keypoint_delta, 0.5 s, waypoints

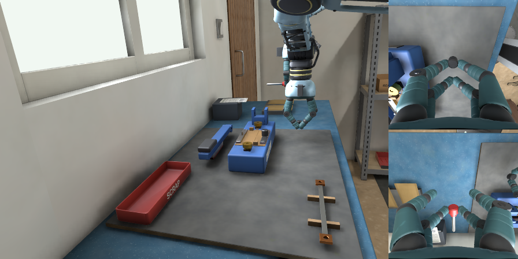R 340 172 1012, 0 100 0, -35 0 -94, 57, tips 19 -37 131, 19 37 131, -19 16 131, -19 -16 131. L 295 268 813, -2 100 -2, 94 1 -35, 12, tips 19 13 131, 19 -14 131, -19 -6 130, -19 5 130. Base. Camera 336, -3 30 95, 99 10 0

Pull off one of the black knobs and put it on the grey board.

R500500499502500505497500497t500500500i500499500m500483493r500517493 L515542505490500506511500498t500490496i500519491m500513493r500486493 B500500500
